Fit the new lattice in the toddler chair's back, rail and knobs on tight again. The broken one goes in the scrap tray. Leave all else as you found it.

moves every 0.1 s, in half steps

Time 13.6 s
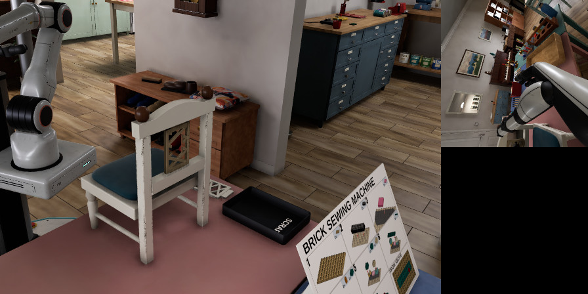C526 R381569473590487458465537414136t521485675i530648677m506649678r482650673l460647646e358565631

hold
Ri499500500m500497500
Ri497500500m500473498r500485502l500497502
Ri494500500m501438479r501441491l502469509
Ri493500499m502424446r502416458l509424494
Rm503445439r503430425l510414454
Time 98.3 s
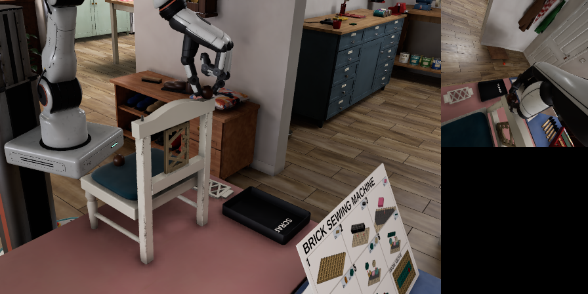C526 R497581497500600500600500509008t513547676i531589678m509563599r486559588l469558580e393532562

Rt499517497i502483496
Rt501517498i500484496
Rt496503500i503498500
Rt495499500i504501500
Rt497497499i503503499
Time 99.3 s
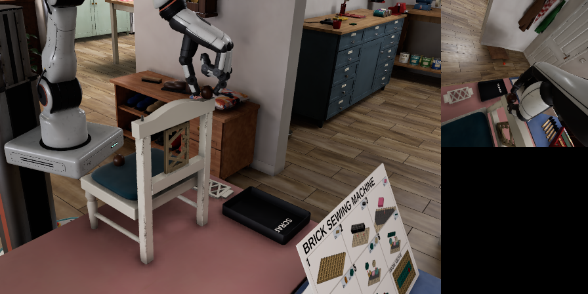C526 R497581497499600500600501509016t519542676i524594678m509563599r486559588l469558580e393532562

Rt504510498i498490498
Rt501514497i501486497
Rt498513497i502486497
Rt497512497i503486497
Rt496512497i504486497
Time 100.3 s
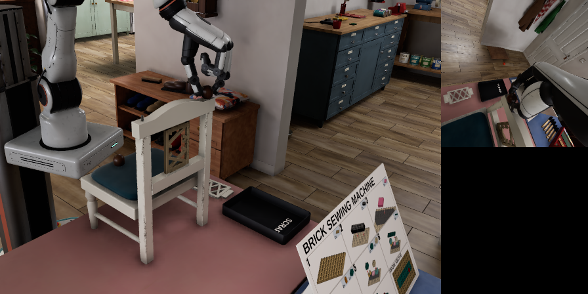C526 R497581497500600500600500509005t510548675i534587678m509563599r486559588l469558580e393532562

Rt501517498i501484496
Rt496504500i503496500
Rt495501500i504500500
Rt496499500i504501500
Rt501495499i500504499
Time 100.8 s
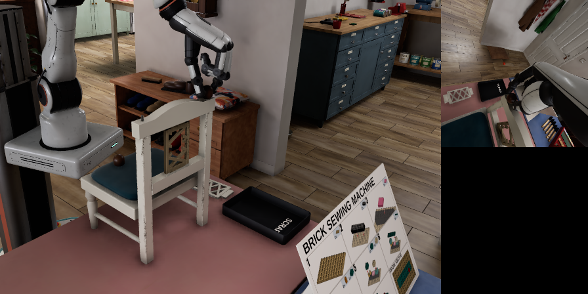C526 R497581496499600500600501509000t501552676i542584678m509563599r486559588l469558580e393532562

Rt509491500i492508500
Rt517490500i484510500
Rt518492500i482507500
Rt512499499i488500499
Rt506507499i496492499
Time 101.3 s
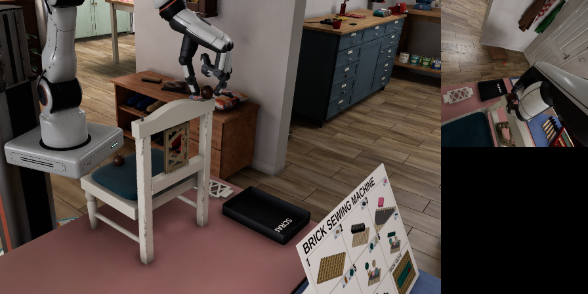C526 R497581496499600500600501509016t522541676i522594678m509563599r486559588l469558580e393532562

Rt502513498i501486498
Rt501514497i502485497
Rt498512497
Rt496512497i503486496
Rt495513497i505486496
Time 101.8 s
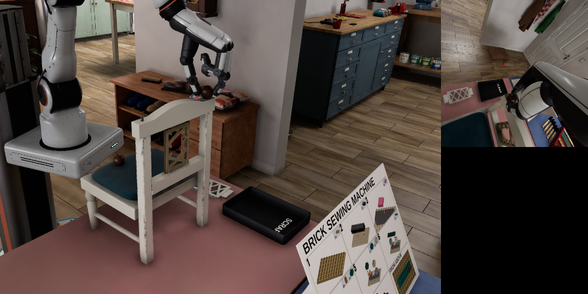C526 R497581496500600500600500509010t521545676i522591678m509563599r486559588l469558580e393532562

Rt494514497i506485496
Rt495516497i507484496
Rt496517497i506483496
Rt497517497i504483496
Rt499517498i501483496
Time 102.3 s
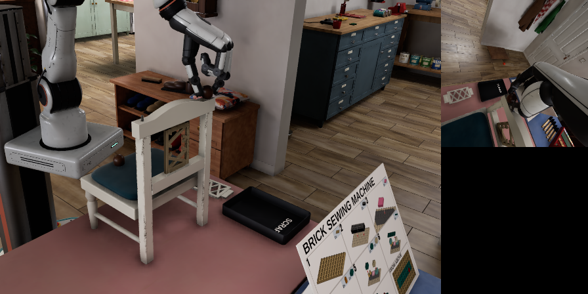C526 R497581497500600500600500509005t509549676i534587678m509563599r486559588l469558580e393532562

Rt502516498i499484496
Rt496501500i503498499
Rt496498499i505501499
Rt498496500i502503500
Rt505492500i496507500
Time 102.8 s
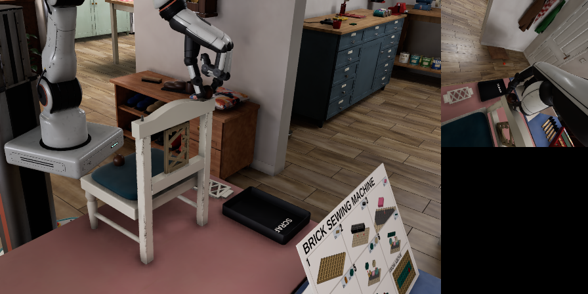C526 R497581496499600500600501509000t502552675i542584677m509563599r486559588l469558580e393532562

Rt514490500i487509500
Rt519491500i482508500
Rt515496500i485503500
Rt509504499i493496499
Rt503511498i499489498
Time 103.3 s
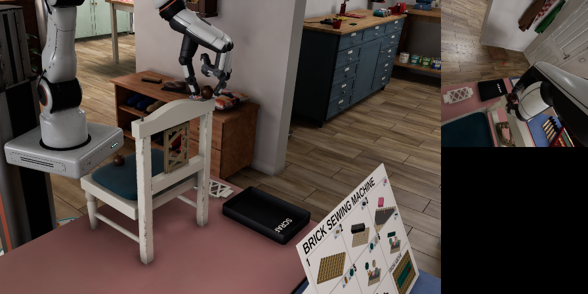C526 R497581496499600500600501509016t522541676i522594678m509563599r486559588l469558580e393532562

Rt501514497i501485497
Rt498512497i502486497
Rt497512497
Rt496513497i505486496
Rt495514497i506486496
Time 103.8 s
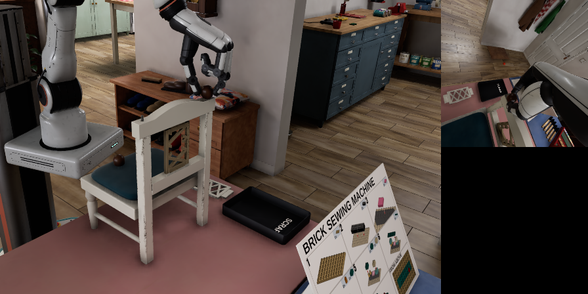C526 R497581497500600500600500509010t520545676i523591678m509563599r486559588l469558580e393532562

Rt494515497i507485496
Rt495516497i506484496
Rt496517497i504483496
Rt498517497i502483496
Rt500517497i500484496
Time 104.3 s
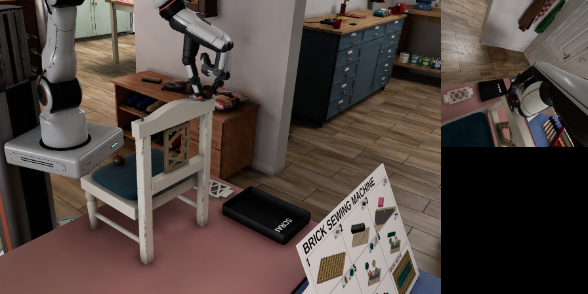C526 R497581497500600500600500509003t508550676i536586678m509563599r486559588l469558580e393532562

Rt496504500i504496500
Rt495500500i505500500
Rt496498500i503502500
Rt502495500i498505499
Rt510491500i490509500
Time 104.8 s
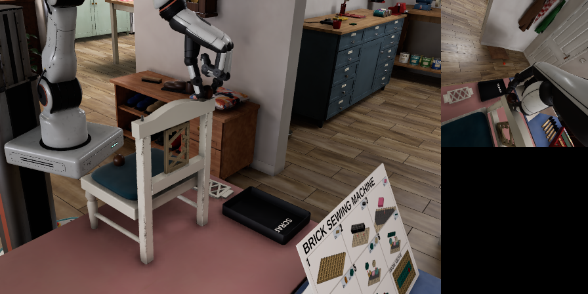C526 R497581496499600500600501509003t502550676i541585678m509563599r486559588l469558580e393532562

Rt518490500i483509500
Rt518493500i483506500
Rt512500499i490499499
Rt505508498i497491498
Rt501514497i501486497
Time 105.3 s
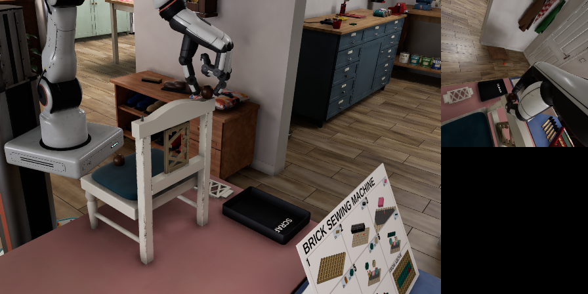C526 R497581496499600500600500509013t523544675i522593677m509563599r486559588l469558580e393532562

Rt498513497i502485497
Rt497512497
Rt496512497i504486497
Rt495513497i505485496
Rt494515497i506485496
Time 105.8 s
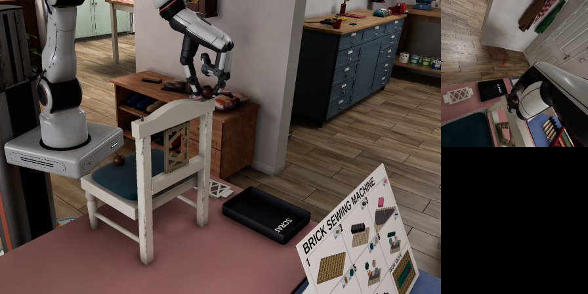C526 R497581497500600500600500509010t518545676i525591678m509563599r486559588l469558580e393532562

Rt495516497i507484496
Rt496517497i506483496
Rt497517498i504483496
Rt500517498i501483496
Rt495504500i503495500
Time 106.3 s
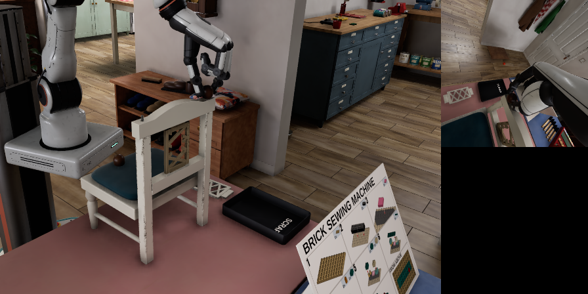C526 R497581497500600500600500509000t505552676i538584678m509563599r486559588l469558580e393532562

Rt496501499i504499499
Rt495499499i504501499
Rt499496500i500503499
Rt506492500i493507500
Rt515490500i485509500
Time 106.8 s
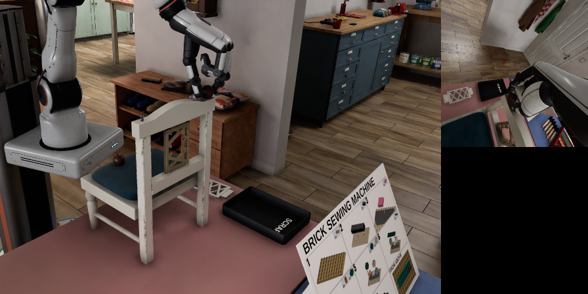C526 R497581496499600500600501509005t503549676i539587677m509563599r486559588l469558580e393532562

Rt519492500i482507500
Rt515497500i487502500
Rt508505499i495495499
Rt503512498i500488498
Rt501514497i502485497
Rt498512497i502486497
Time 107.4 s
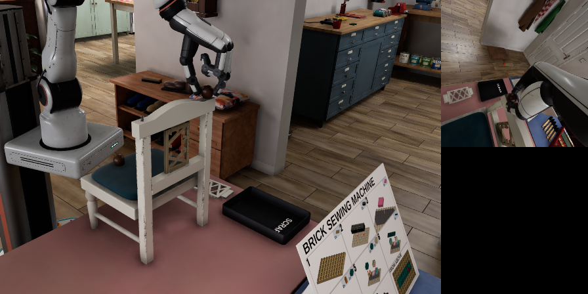C526 R497581496500600500600500509010t523545676i522591678m509563599r486559588l469558580e393532562

Rt497512497i503486497
Rt495513497i504486496
Rt494514497i506485496
Rt494515497i507484496
Rt495516497i507484496
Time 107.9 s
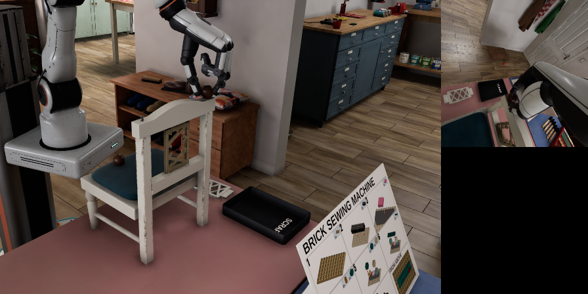C526 R497581497500600500600500509009t515546676i529590678m509563599r486559588l469558580e393532562

Rt497517497i505483496
Rt499517498i502483496
Rt501516498i499484496
Rt496502500i503497500
Rt495499499i504501499
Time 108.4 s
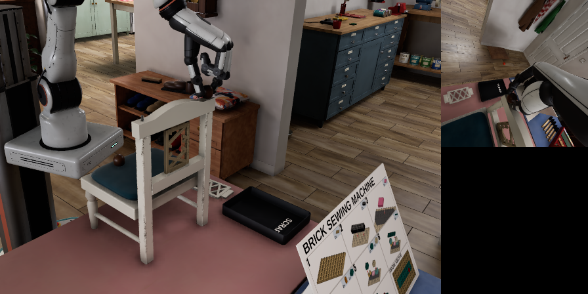C526 R497581497500600500600500509000t504553676i539583678m509563599r486559588l469558580e393532562

Rt497497499i503502499
Rt503493500i497506500
Rt512490500i488509500
Rt518491500i482509500
Rt517495500i484504500
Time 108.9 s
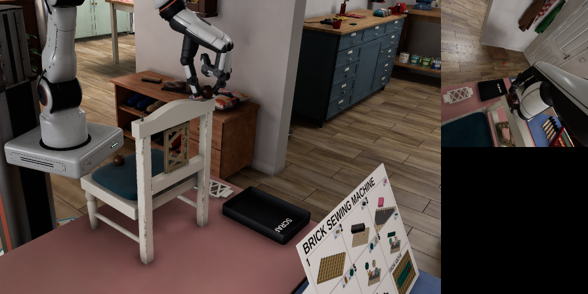C526 R497581496499600500600501509014t513543676i530593678m509563599r486559588l469558580e393532562

Rt510502499i492497499
Rt504510498i498490498
Rt501514497i501485497
Rt498512498i502485497
Rt497512498i503486497
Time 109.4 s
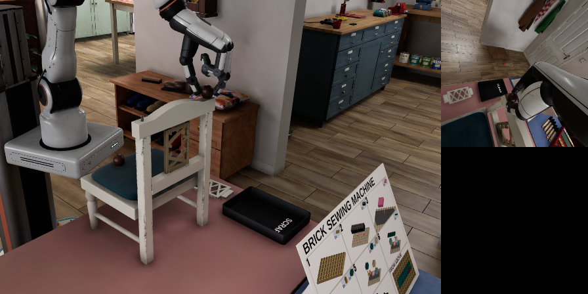C526 R497581496500600500600500509010t523545675i521591678m509563599r486559588l469558580e393532562

Rt496512497i504486496
Rt496513497i506486496
Rt495515497i506485496
Rt495516497i506484496
Rt496517497i505483496
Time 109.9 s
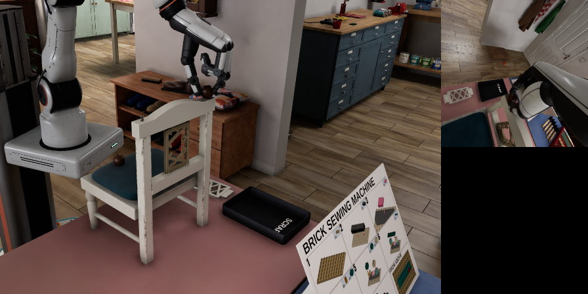C526 R497581497499600500600501509008t513547676i530589678m509563599r486559588l469558580e393532562

Rt498517497i504483496
Rt500517498i501483496
Rt496504500i503496500
Rt495500500i503500500
Rt496498499i504501499
